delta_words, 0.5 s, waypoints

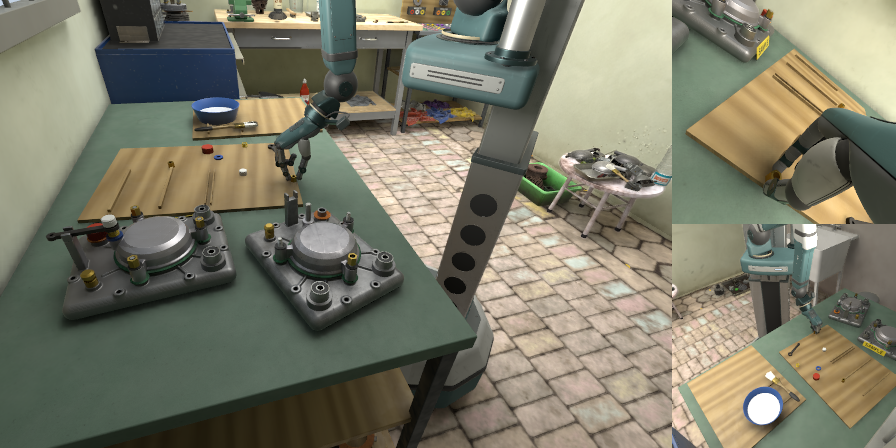R -82 425 777, 2 100 -8, -98 0 -18, 3, tips 15 33 125, 16 58 126, 6 44 74. Base. Camera 1251, 3 59 81, 100 -6 0

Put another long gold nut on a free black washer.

R up 16 tipaway 0 close 3t501511497i502489496m500500495 B500500500
